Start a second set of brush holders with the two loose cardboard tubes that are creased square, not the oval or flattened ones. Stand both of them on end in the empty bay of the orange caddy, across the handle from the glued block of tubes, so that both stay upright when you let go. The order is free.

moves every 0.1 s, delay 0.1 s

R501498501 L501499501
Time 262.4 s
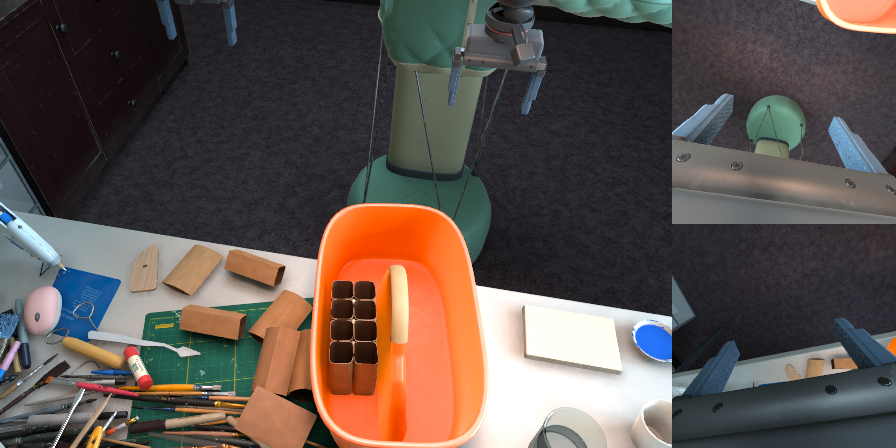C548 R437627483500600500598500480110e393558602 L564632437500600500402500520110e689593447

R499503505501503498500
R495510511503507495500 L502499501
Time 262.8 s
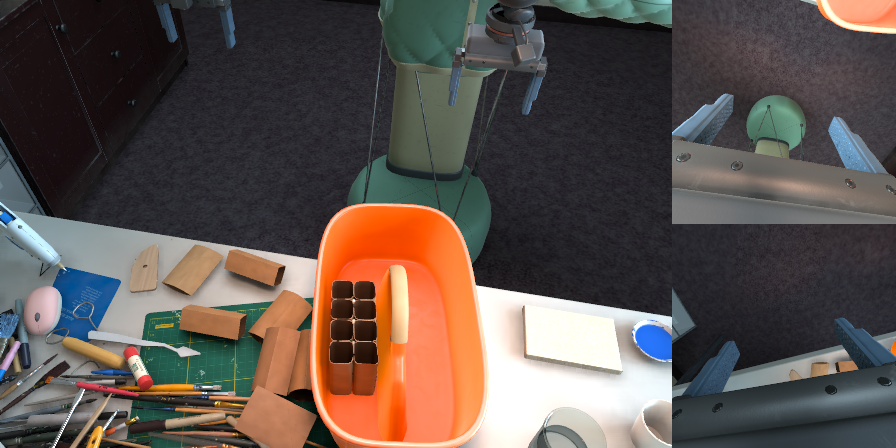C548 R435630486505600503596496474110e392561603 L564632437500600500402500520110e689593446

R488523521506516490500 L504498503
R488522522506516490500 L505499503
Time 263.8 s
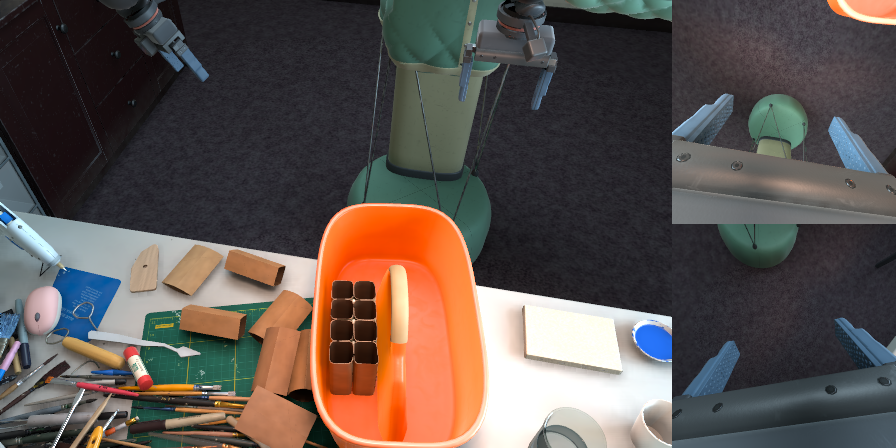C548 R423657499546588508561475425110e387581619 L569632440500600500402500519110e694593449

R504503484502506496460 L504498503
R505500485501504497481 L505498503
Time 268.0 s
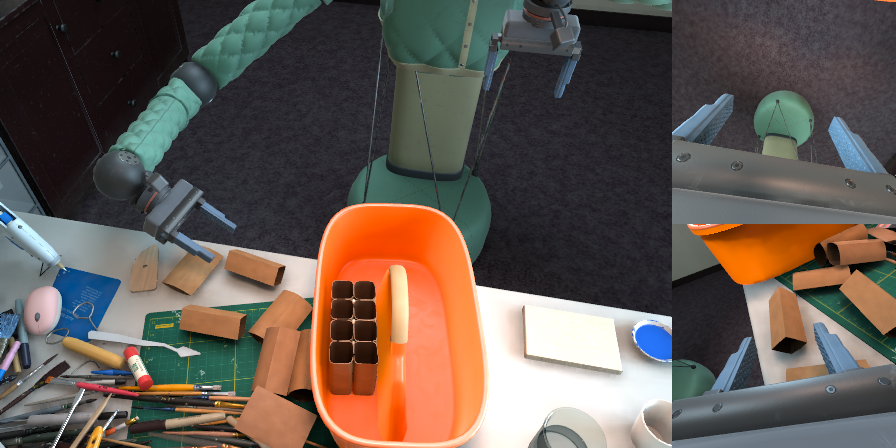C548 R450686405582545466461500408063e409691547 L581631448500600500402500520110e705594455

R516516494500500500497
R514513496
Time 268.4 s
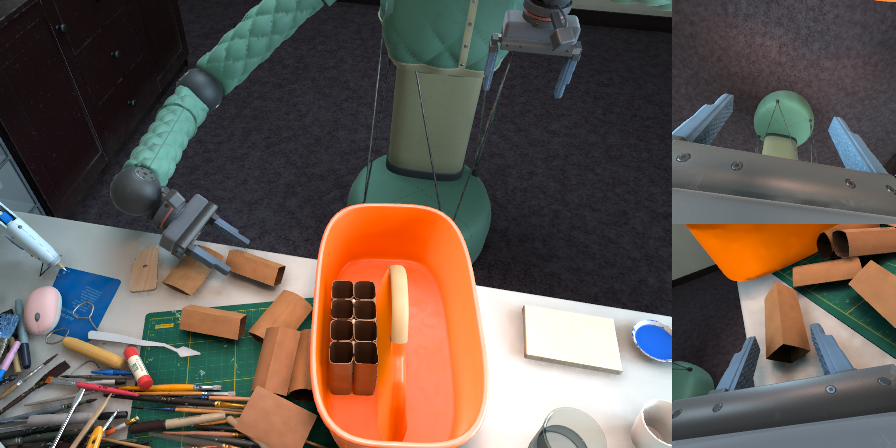C548 R456692403582545466461500408056e412694545 L581631448500600500402500520110e705594455

R506504499500500501497
R503502500
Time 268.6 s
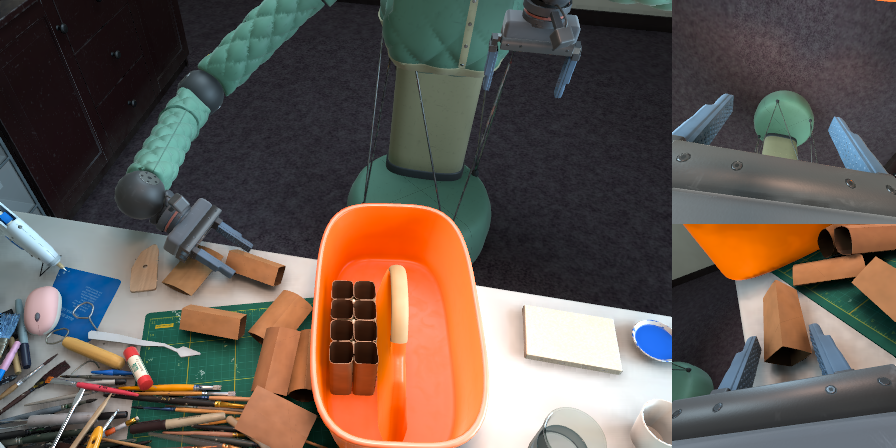C548 R457694402582545466461500408053e413695545 L581631448500600500402500520110e705594455

R502499500500500500497
hold
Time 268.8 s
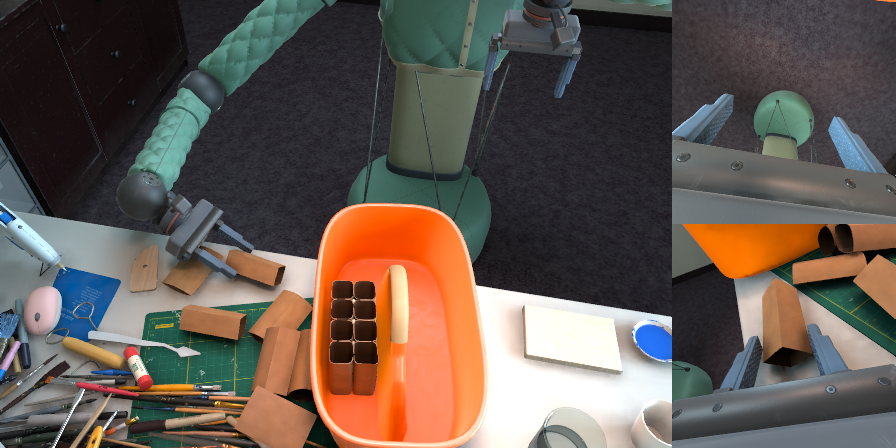C548 R457694402582546466461500408050e413695545 L581631448500600500402500520110e705594455

R501498501500500500497
hold
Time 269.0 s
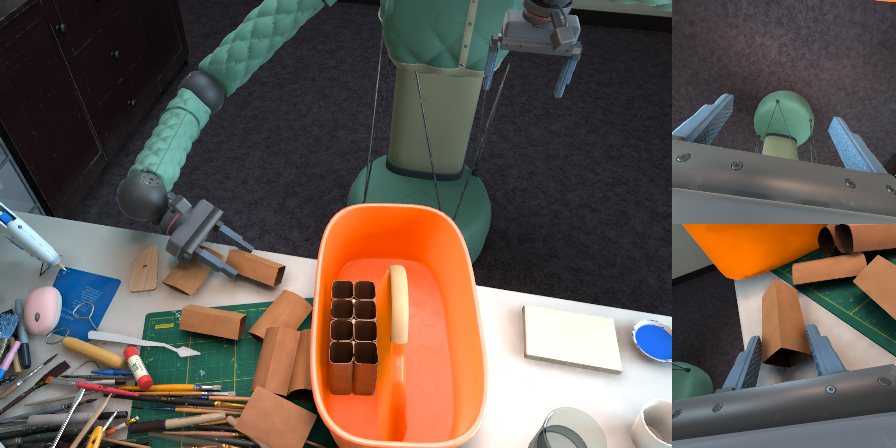C548 R458694402582545466461500408048e413695545 L581631448500600500402500520110e705594455

R501499501500500500497
hold
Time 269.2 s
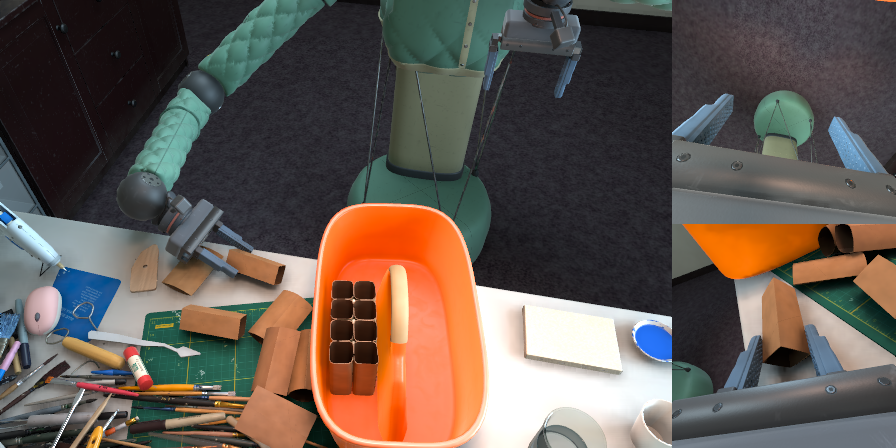C548 R458694402582545466461500408046e413695545 L581631448500600500402500520110e705594455

R501498500500500500497
R501491500
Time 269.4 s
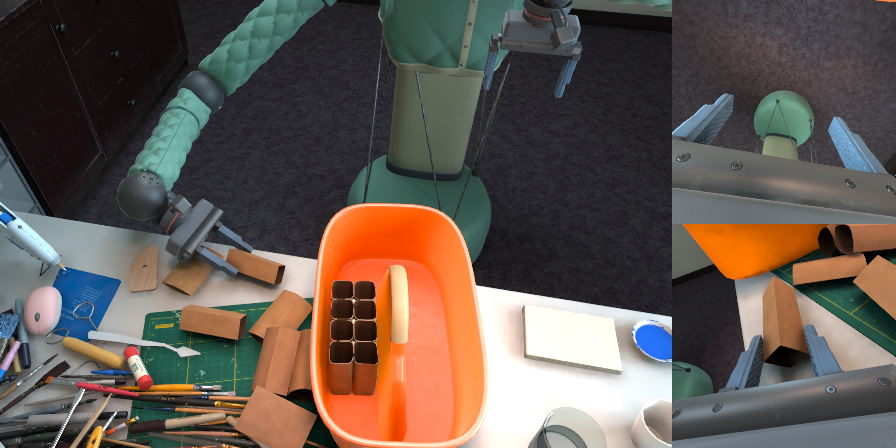C548 R458694402582545466461500408044e413695545 L581631448500600500402500520110e705594455

R501482500
R501471501
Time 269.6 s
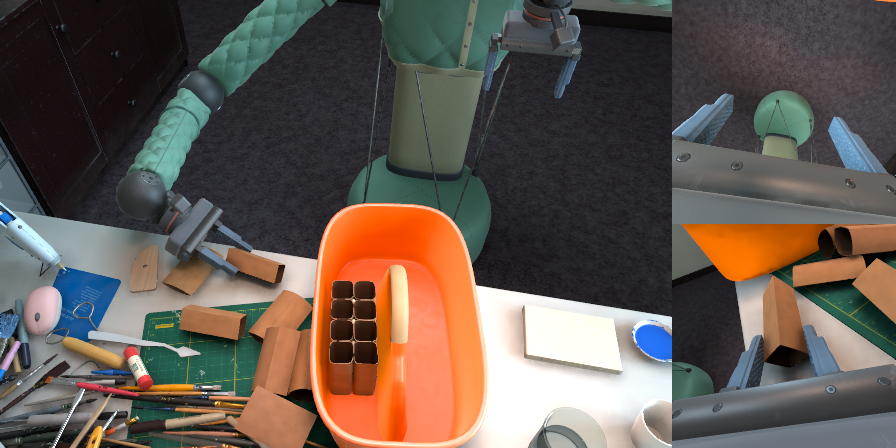C548 R457691402582545466461501408044e413694544 L581631448500600500402500520110e705595455

R501467502
R501466501
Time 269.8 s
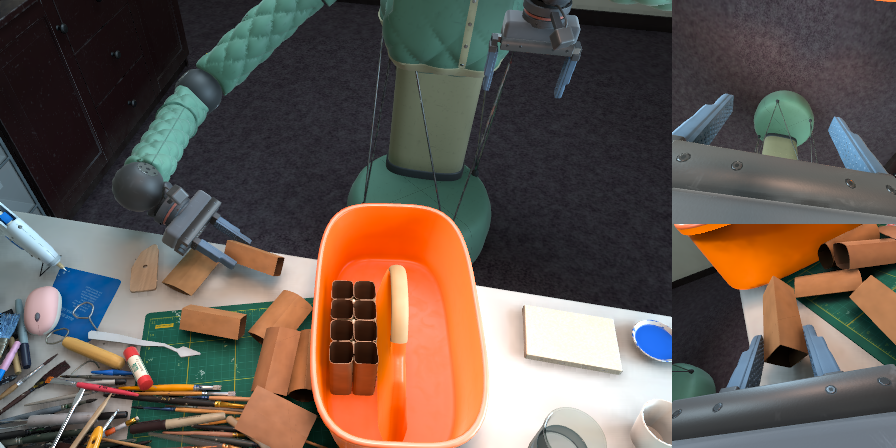C548 R458685402582545466461501408044e411692543 L581631448500600500402500520110e705594455

R500468500
R501472501
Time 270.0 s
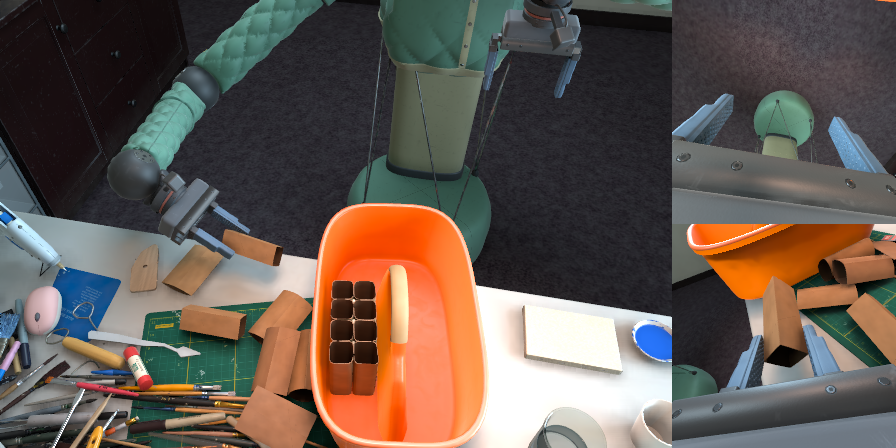C548 R458678402582545466461500408044e410690542 L581631448500600500402500520110e705594455

R501475501
R501485501
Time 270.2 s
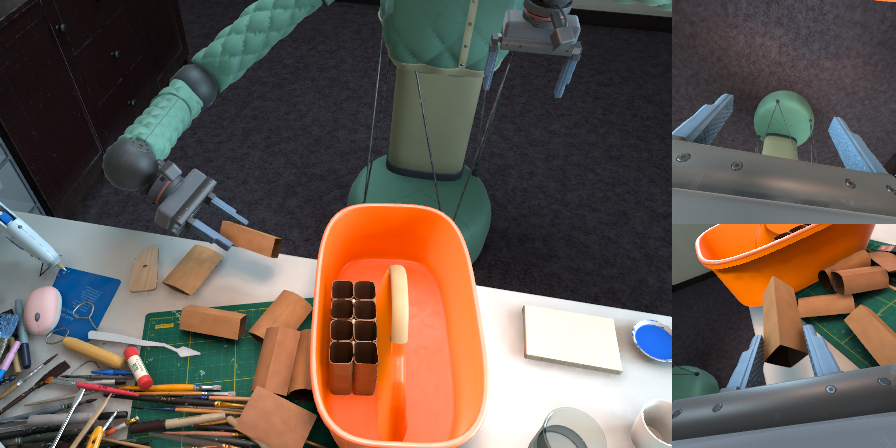C548 R458673402582545466461500408044e410688541 L581631448500600500402500520110e705594455

hold
hold
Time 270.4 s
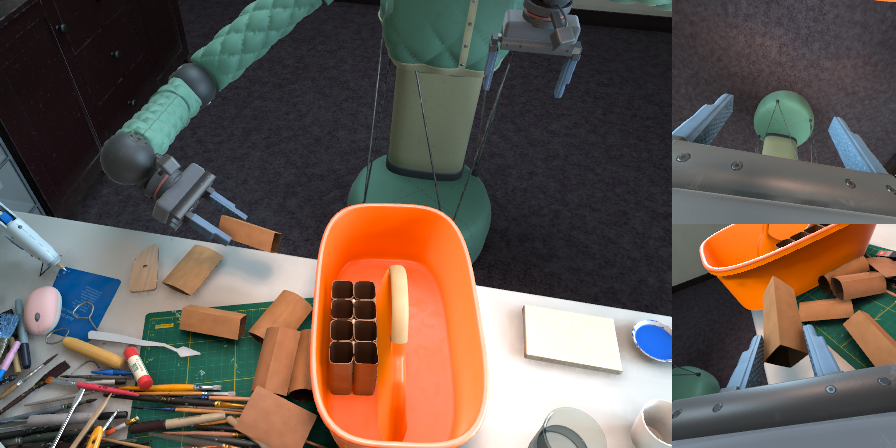C548 R457672402582545466461500408044e410688540 L581631448500600500402500520110e705594455

hold
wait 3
R507490497500500501500
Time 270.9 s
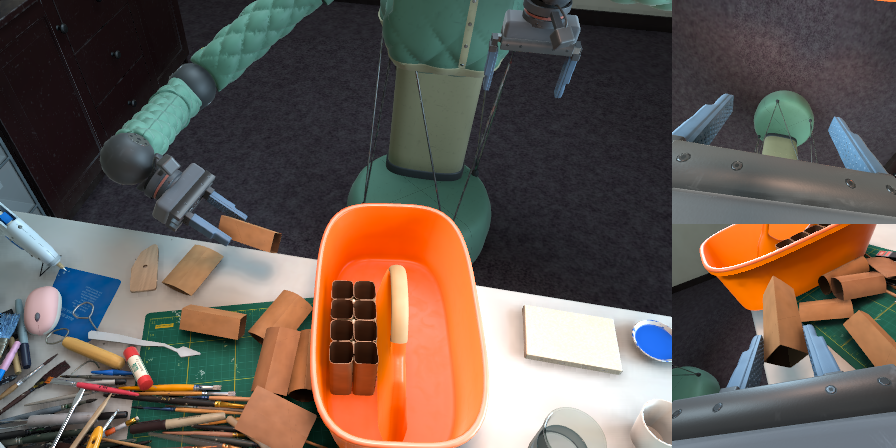C548 R458672402582545466461500408044e410688540 L581631448500600500402500520110e705594455

R513482494500499502500
R519475491500498505500
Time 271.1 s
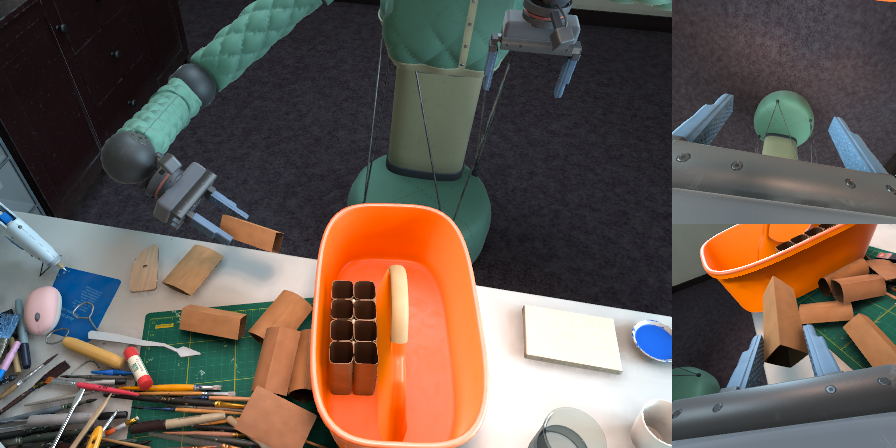C548 R459670401582546466462500408044e410687540 L581631448500600500402500520110e705594455

R522473490500498508500
R526467487501496513500
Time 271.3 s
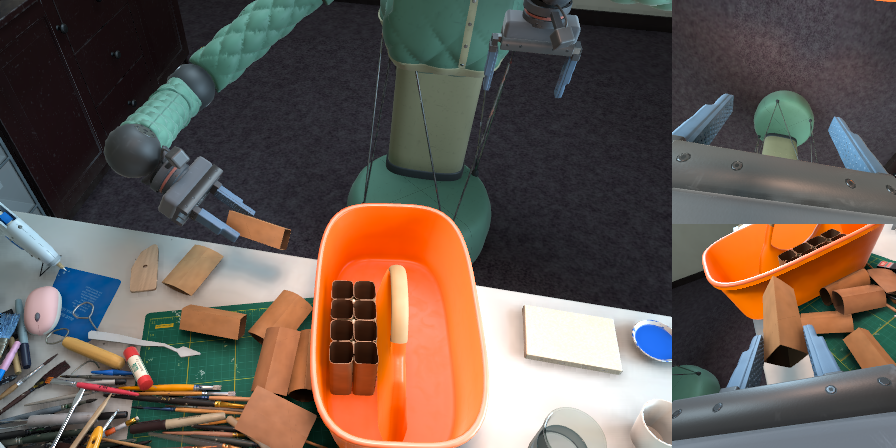C548 R464663398580551468464498407044e411683533 L581631448500600500402500520110e705594455

R528464486501495516500
R530460485501494518500
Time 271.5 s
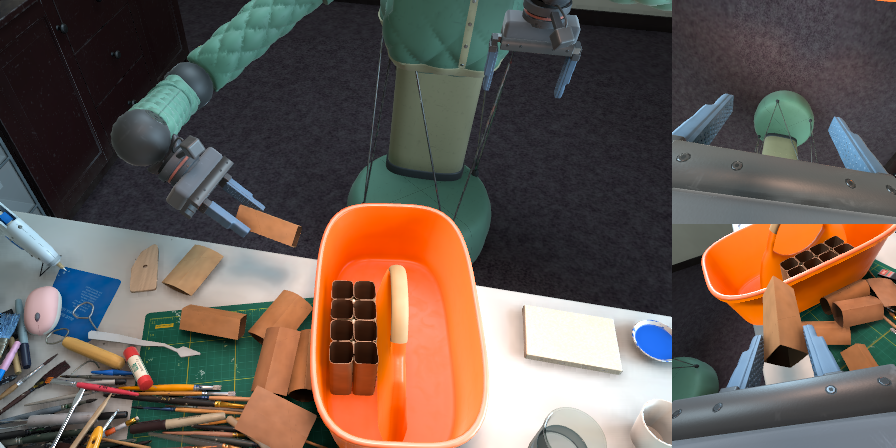C548 R470656395575560471468495406044e412676524 L581631448500600500402500520110e705594455

R530461485502494519500
R530460485502494520500
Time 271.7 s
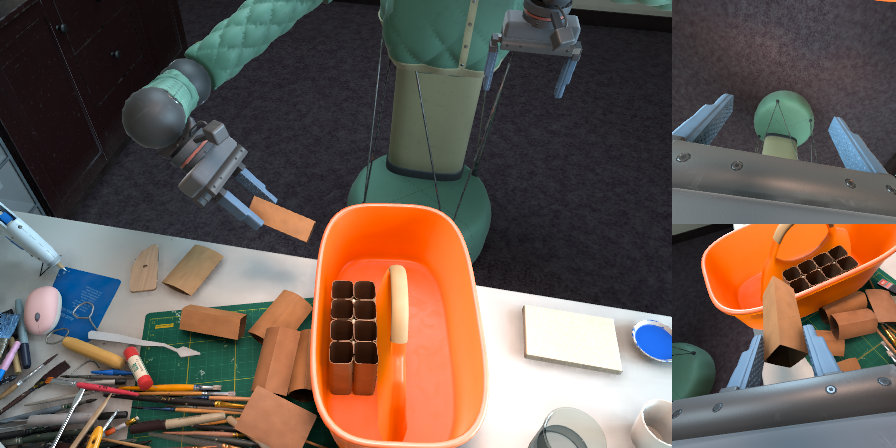C548 R476648391567570475473492404044e414667515 L581631448500600500402500520110e705594455

R529460484501495519500
R530460484501494519500
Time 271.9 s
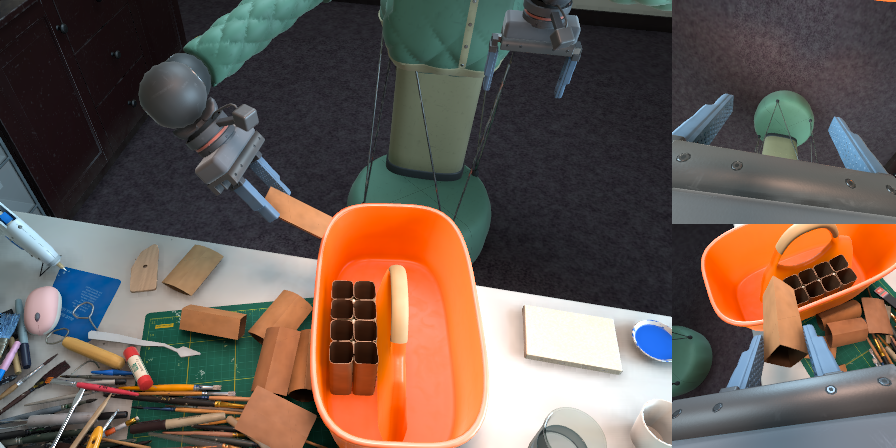C548 R481642389560577478477490403044e416663509 L581631448500600500402500520110e705594455

R532461483501494519500
R533465483501494519500
